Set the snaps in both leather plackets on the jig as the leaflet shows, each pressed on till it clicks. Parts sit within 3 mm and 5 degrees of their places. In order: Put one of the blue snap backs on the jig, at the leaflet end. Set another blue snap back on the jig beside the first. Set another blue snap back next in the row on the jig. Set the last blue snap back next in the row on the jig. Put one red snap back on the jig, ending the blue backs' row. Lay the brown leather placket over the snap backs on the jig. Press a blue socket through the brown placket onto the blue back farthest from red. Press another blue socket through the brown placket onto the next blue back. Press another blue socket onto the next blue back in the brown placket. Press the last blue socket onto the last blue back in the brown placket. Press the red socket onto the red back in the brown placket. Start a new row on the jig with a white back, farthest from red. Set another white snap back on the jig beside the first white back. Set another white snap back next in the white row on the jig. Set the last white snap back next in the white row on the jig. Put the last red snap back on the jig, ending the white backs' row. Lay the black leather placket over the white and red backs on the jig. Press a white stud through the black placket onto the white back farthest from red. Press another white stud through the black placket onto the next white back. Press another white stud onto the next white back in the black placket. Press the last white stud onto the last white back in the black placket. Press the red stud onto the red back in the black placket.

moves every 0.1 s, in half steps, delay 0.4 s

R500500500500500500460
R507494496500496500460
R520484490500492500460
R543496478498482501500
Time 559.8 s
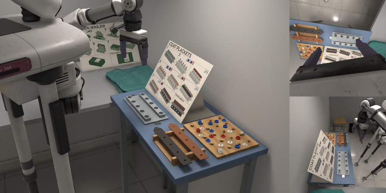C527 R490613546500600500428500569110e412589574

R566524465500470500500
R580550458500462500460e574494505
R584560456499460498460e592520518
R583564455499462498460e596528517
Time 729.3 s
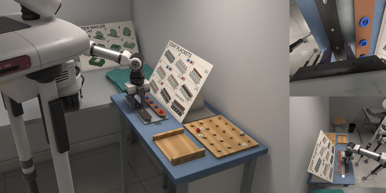C527 R492682573500600501591500541038e404604579

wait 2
R500488500
R499472498
R502448496
R509432492500506500500
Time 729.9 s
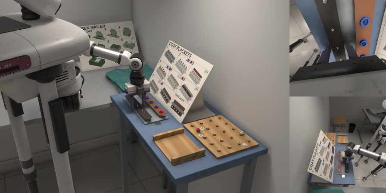C527 R492682573500600500591500541048e404604579

R533428477500524500500
R557440459498544501469
R578462443498560501500
R585484436500566500500
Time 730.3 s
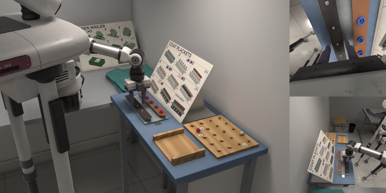C527 R493673572500600500591500540048e404600577

R587496433499568498500
R590500433499568498500
R590500433499570498500e609522507
R590500433502570499500e609520500
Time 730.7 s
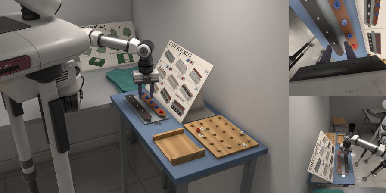C527 R506665562499600500600501505026e418598579

R590500433501568497500e608518491
R592500437501568497500e608518483
R592500439500570500500
R594500443500570500500
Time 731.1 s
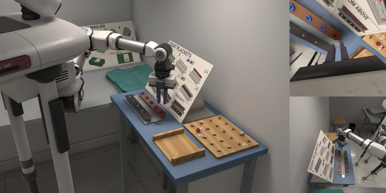C527 R524665548500600500591500458017e440602581

R599500447499568498500
R598506452501566497500
R586532460501558497500
R567556471501546497500
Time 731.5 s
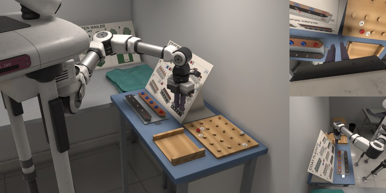C527 R540665537499600500566500425017e457604578

R538564485499526498500
R514552496
R501532502
R498516501
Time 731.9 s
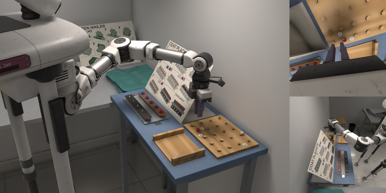C527 R558669528499600500529500404017e476609570

hold
R500504500
hold
hold
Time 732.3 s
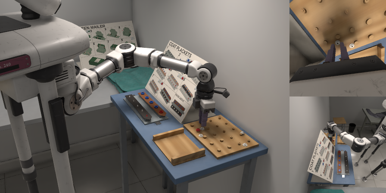C527 R562678527500600500521500402017e481615568

hold
R500510500
R500518500
R500520500
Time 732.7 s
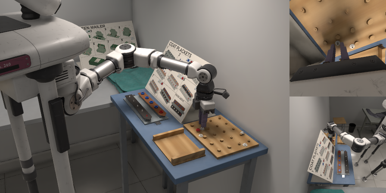C527 R562679527500600500521500402017e481615568

R500514500
R500508500
R500506500
hold
R500502500500500500483
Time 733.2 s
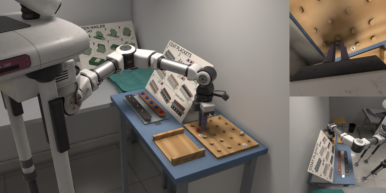C527 R562682527500600500521500402017e481617568

hold
hold
hold
hold
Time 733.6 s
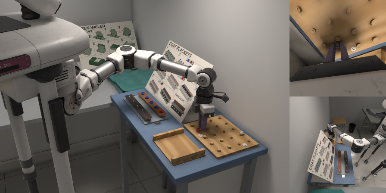C527 R562683527500600500521500402017e481617568

hold
hold
hold
R500486500
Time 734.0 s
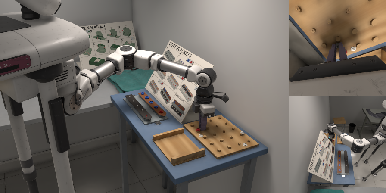C527 R562683527500600500521500402010e481617568

R500470500
R494444502500502500500
R484430505500504500500
R452440518500514500500
R422464533500524500500
R404486554501530502500
R407496566501532502500
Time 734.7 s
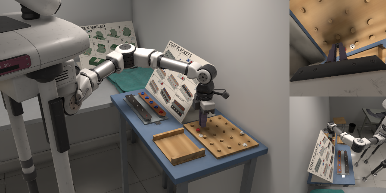C527 R561675527500600500521500402010e479612568

R411502576501532502500
R413502579498532501500e393516537
R414500581498532501500e393516530
R416500580500530500500e394516523
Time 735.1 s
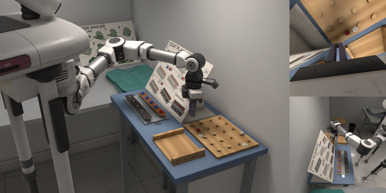C527 R546668535500600500505500400010e463609577

R416500580501530502500
R416502580501532502500
R416500580500532500500
R416502580500532500500
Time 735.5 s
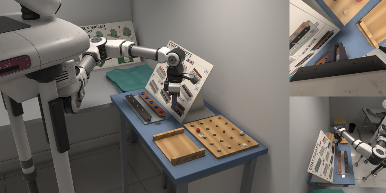C527 R529668551500600499482499402010e441612583

R416500580500532500500
R416500580501532502500
R417500581503530501500
R417502581502530499500
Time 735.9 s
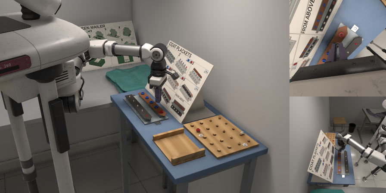C527 R512668567500600499462500408010e421615584

R416508580500532500500
R421514574500530500500
R445528552501520502500
R472536527501510502500
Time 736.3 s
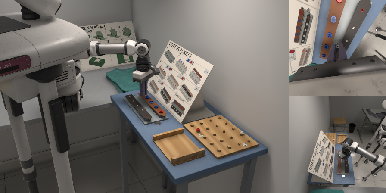C527 R495668583500600500443500418010e403618581

R492530510
R499518503500502500500
hold
hold
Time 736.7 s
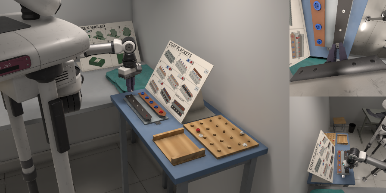C527 R481672595500600499430500429010e393622578

R500500500
hold
hold
R500506500
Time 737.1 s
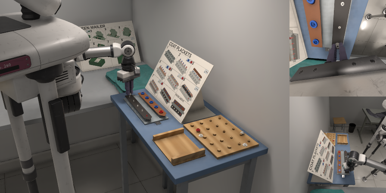C527 R481676596500600500429500430010e393623578

R500510500
R500512500
R500510500
R500510500
R500510500
R500514500
